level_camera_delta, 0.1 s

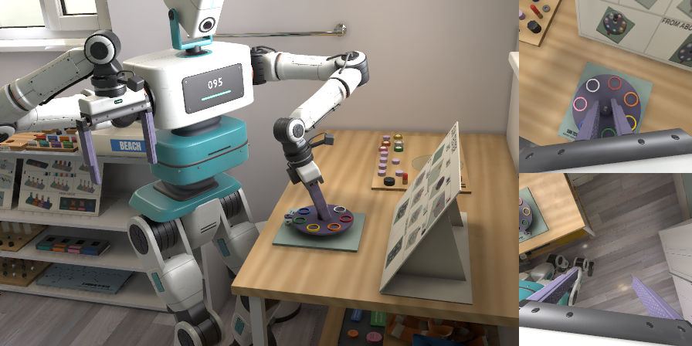R -323 443 1108, 0 100 0, -72 0 -69, 128. L 123 693 1316, 32 95 7, 21 0 -98, 26. Base. Camera 748, -3 40 92, 100 7 0

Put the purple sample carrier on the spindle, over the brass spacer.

L500503500500500500490 B500500500
